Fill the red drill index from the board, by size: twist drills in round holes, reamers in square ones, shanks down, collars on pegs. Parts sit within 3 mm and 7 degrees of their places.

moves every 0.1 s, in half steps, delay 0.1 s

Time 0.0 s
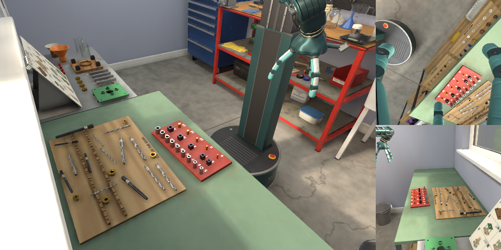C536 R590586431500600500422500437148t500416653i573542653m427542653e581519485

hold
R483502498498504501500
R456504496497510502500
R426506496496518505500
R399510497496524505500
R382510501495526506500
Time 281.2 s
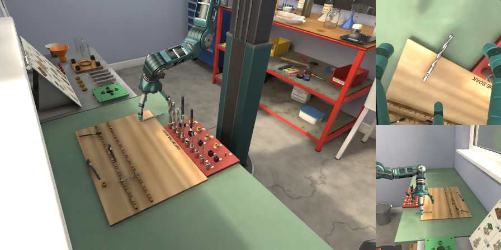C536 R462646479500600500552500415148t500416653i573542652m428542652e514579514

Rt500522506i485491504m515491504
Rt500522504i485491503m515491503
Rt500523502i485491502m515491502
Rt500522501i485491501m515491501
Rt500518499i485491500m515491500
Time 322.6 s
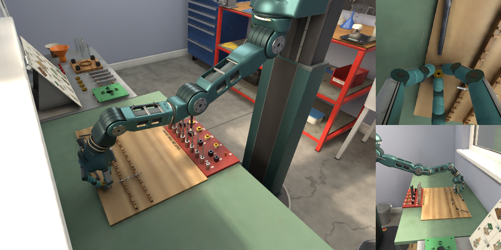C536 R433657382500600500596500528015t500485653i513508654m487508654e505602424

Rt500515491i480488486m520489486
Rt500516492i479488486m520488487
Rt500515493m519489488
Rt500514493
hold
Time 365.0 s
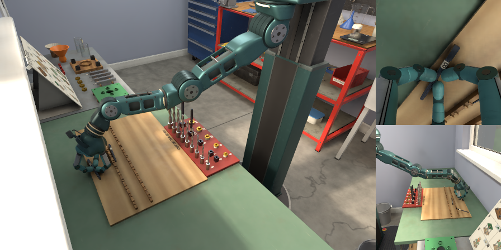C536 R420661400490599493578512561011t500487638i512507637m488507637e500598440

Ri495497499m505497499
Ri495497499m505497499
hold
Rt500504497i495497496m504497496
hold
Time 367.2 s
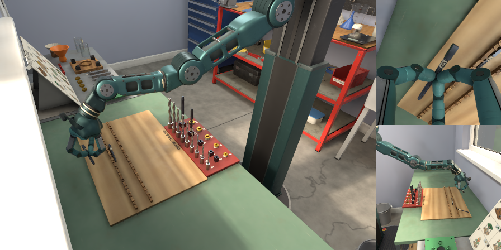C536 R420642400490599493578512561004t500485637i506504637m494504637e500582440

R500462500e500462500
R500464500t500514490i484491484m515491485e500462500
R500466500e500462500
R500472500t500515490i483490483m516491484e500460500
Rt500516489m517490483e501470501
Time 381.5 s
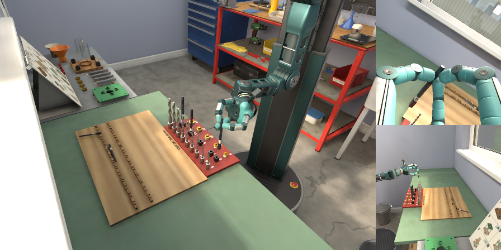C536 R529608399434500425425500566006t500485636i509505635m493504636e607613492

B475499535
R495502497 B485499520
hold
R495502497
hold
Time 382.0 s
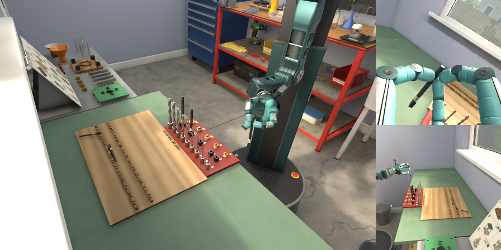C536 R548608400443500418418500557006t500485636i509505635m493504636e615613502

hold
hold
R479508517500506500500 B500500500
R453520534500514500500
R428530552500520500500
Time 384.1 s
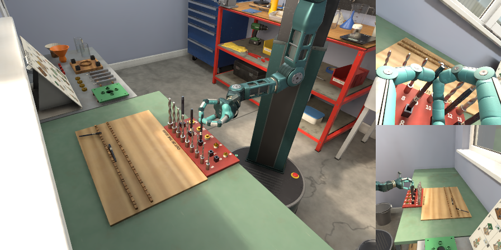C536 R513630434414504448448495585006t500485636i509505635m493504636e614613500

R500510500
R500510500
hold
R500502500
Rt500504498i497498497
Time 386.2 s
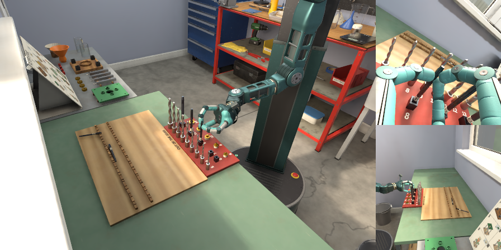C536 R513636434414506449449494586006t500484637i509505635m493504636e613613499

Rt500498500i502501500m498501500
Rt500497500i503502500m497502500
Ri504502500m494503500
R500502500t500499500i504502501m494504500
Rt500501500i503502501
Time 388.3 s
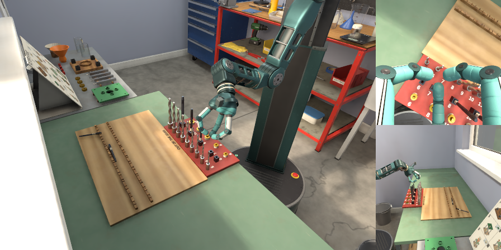C536 R519629409465584459442515580019t500482637i515509636m485509636e582605480

R491376428538554460500
R509368434529554468500
R521366441523552474500
R528366446516550480500
R533374449512546483500
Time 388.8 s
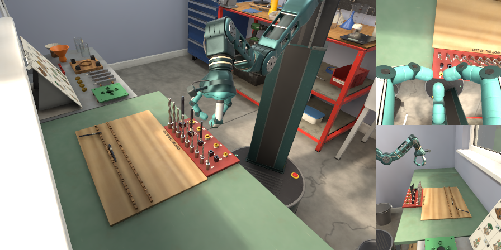C536 R518598392491600501489498599019t500482637i515509636m485509636e561575449

R536382454508544484500
R538396462505538488500
R532420472504530491500
R524444480502520493500
R512470491501510498500
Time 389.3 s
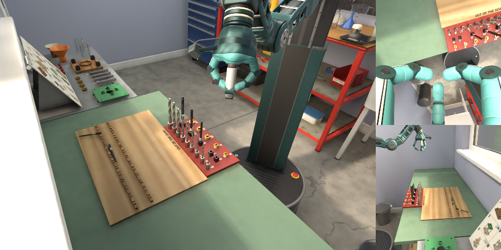C536 R528569381506599509525490596019t500482637i515509636m485509636e561551434

R503490497
hold
hold
hold
B500500496
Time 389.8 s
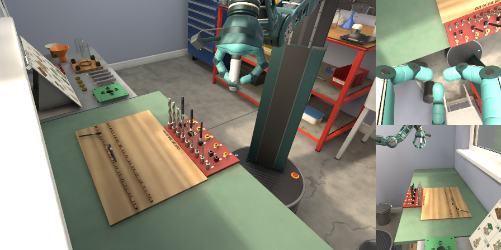C536 R530566380508599510529489595019t500482637i515509636m485509636e562547432

B500500488
B500500479
R497500503 B499500471
B499500463
B499500455
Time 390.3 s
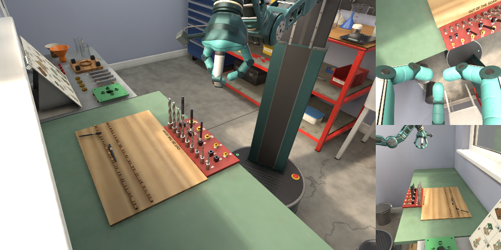C536 R521566387508599509535489593019t500482637i515509636m485509636e557547436

B500500448
R498500501 B500500441
B499500435
R498500501499502498500 B499500430
B499500427
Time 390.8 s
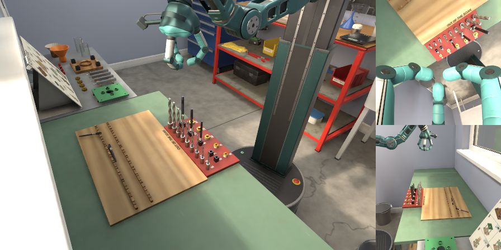C536 R495566411510599507554488583019t500482637i515509636m485509636e542547451

R499498503 B499500423
B498500420
B499500416
B499500415
B499500416
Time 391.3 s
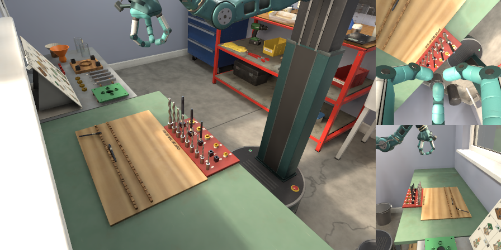C536 R470566453512599503576489563019t500482637i515509636m485509636e527547477

B498500416
B499500417
B499500419
B499500423
B499500427
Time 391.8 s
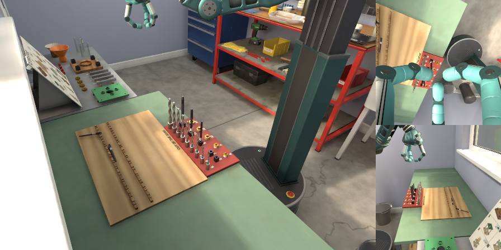C536 R458566502513599499592489537019t500482637i515509636m485509636e519547508

B499500432
B499500437
B499500444
R501500498 B499500450
R501500496 B499500457
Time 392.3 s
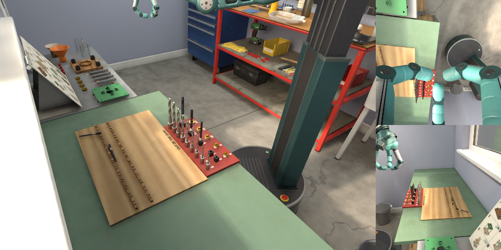C536 R460566541512599496598489515019t500482637i515509636m485509636e521547533

B500500465
B500500473
B500500482
R499500496502498500500 B499500491
B502500501
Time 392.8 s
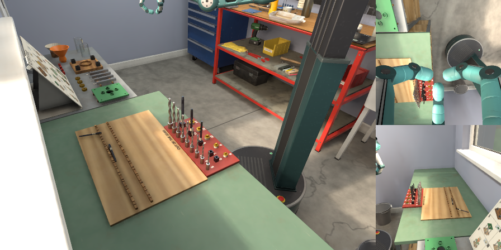C536 R463566558512599495599489504019t500482637i515509636m485509636e523547545

R500500498500500500500 B508500513
B517500527
R492504499 B525501541
R490504497 B533501553
B539502562
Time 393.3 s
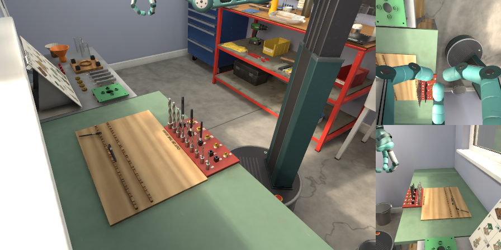C536 R453565544511599496598489513019t500482637i515509636m485509636e516547539

R497502495 B544503569
B547503575
R501500496 B549503575
B549504576
R499500497 B547503574
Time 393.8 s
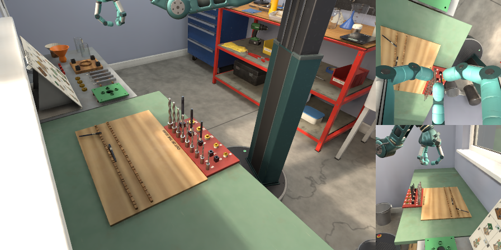C536 R427565498512599500592489538019t500482637i515509636m485509636e490547511

B543503567
B539502559
R503498502 B532502549
B524501537
R503498505 B515501524
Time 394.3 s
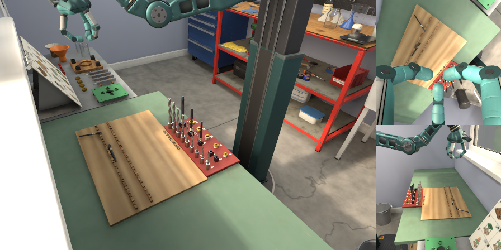C536 R415566455512599503581488558019t500482637i515509636m485509636e474547480

R505496507 B507501510
R503496508
hold
hold
hold
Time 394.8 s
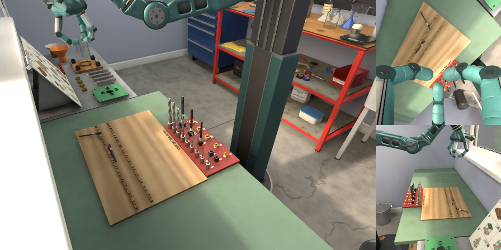C536 R415565451512599503579489560019t500482637i515509636m485509636e471547475

hold
hold
hold
hold
B500500500
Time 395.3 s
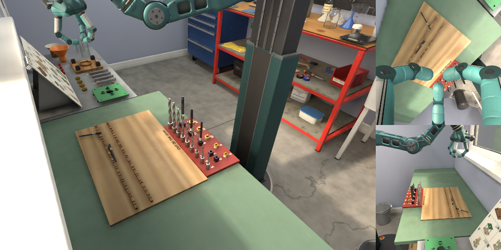C536 R415566450512599503579489560019t500482637i515509636m485509636e471547475

R500508500e500508500
R498518499e500518500
R500528500e500526500
R500532500e500532500
R500542500e500542500
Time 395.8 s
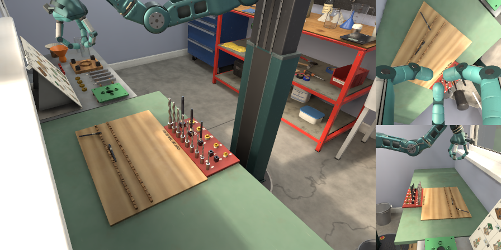C536 R415570450512599503579489560019t500482637i515509636m485509636e471551475

R500550500e500550500
R500554500e502552501
R500548500e502548501
R500544500e500544500
R500542500e500544500
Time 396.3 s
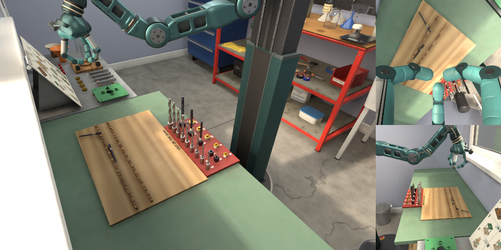C536 R415583450512599503579489560019t500482637i515509636m485509636e472563475

R500542500e500544500
R500546500e500546500
R500548500e500548500
R500548500e500548500
R500544500e500546500
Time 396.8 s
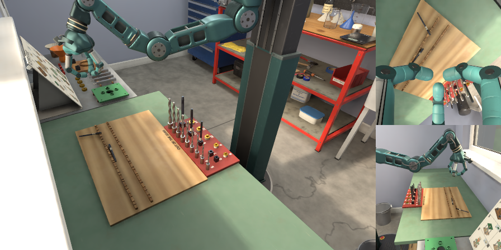C536 R415596450512599503579489560019t500482637i515509636m485509636e472575475

R500544500e500546500
R500546500e500546500
R500546500e500546500
R502544501e500546500
R502544501e500546500
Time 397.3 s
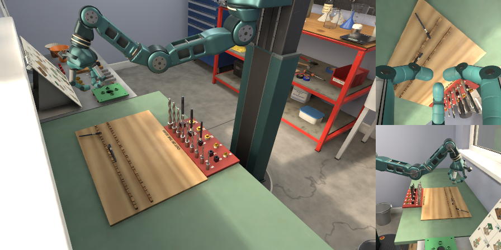C536 R415608450512599503579489560019t500482637i515509636m485509636e472588475

R500544500e500544500
R500544500e500544500
R500542500e500542500
R500542500e500542500
R500540500e500540500
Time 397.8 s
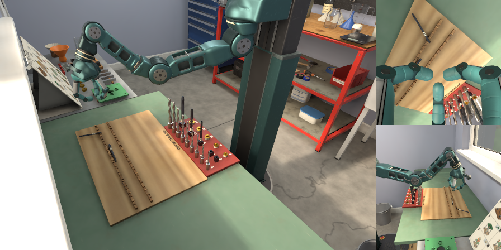C536 R415619450512599503579489560019t500482637i515509636m485509636e472600475

R500540500e500540500
R500538500e500540500
R500534500e498536499
R500524500e498528499
R500514500
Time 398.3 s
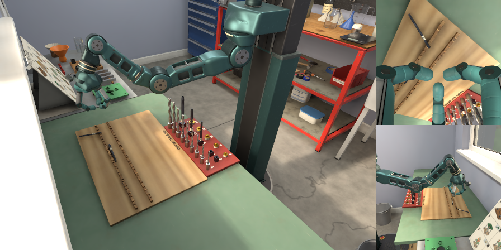C536 R415629450512599503579489560019t500482637i515509636m485509636e471610475

hold
hold
hold
R498504499
R485510493
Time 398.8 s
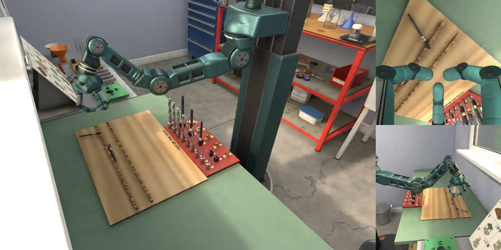C536 R415630450512599503579489560019t500482637i515509636m485509636e471612475

R469516487498500499500
R455524482498502499500
R448534481497504500500
R453542484499504502500
R462546486499504502500
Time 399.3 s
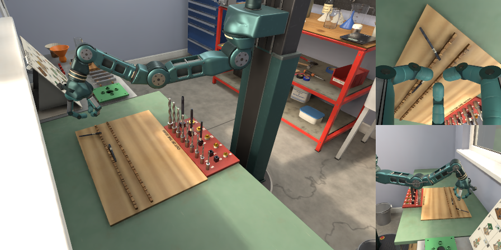C536 R405637446513599501580488559019t500482637i515509636m485509636e470604474

R475546492
R485540495499502502500
R493524499
R496508499
hold
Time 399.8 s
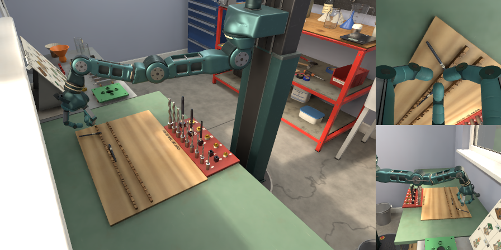C536 R400646445513599501581489558019t500482637i515509636m485509636e469598474

hold
R513518500502498501500
R528536501
R531546501500498500500
R521542500500498500500
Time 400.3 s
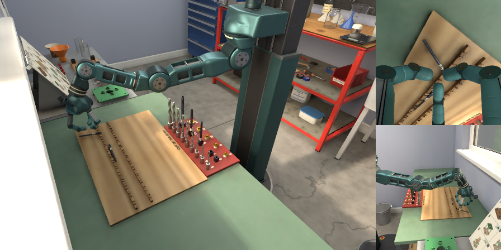C536 R404651445512599502581489558019t500482637i515509636m485509636e471608474

R511536499500498500500
R503532500
R500524500
R500518500
R500508500
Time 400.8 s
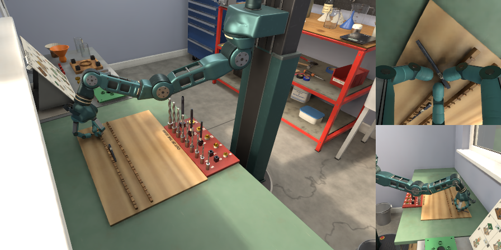C536 R406659445512599502580489559019t500482637i515509636m485509636e473618474

hold
R500502500
Ri501501501
Rt500502500i500500501m501500500
Rt500506500i496498500m504498500
hold
Rt500505500i496498500m504498500
Rt500505500i496498500m504498500
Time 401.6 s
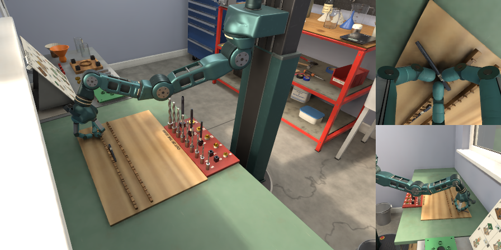C536 R406660445512599502580489559012t500487637i512507636m487507636e473618474

Ri501500500m504498500
Rt500505500m499500500
Rt500505499
Rt500503498i494497497m505497497
Rt500502497
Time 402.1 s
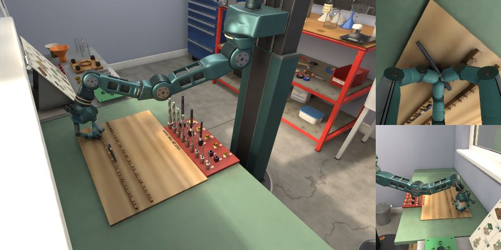C536 R406660445512599502580489559007t500492637i513507637m489506637e473618474

Rm506496497
hold
Ri494497497
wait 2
R500500500
R500494500
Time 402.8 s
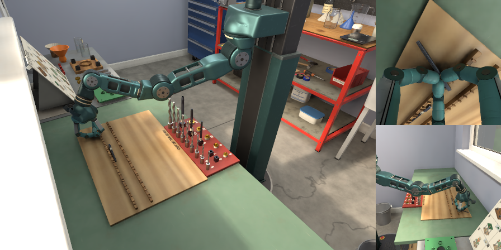C536 R406660445512599502580489559004t500493636i512507637m492504636e473618474

R500486500e500488500
R500474500e500476500
R500462500e500464500
R500456500e500460500
R500450500e500456500
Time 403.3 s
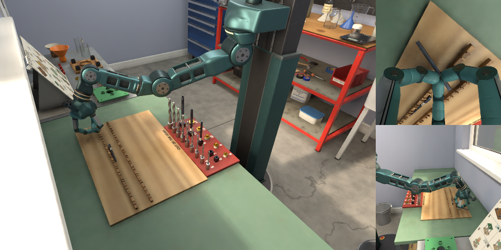C536 R406653445512599502580489559004t500493636i512507637m492504636e473614474

R500454500e500458500
R500460500e500462500
R500466500e500466500
R500466500e500466500
R500466500e500466500
